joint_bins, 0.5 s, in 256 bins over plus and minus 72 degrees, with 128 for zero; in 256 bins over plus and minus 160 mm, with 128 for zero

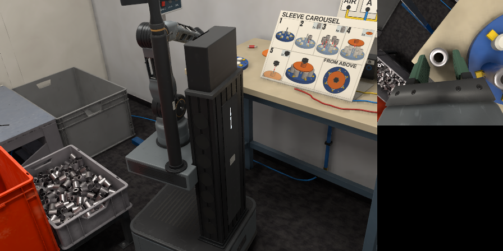R joints 90 -14 129 32 40 -55, 122 -368 882, 33 -47 -81, -82 -57 0, 50. Torso joints 266. Base. Camera -794 1132 1543, 49 -72 -50, -85 -51 -9

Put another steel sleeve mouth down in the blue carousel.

111 131 119 78 135 213 134 128 128 128 128
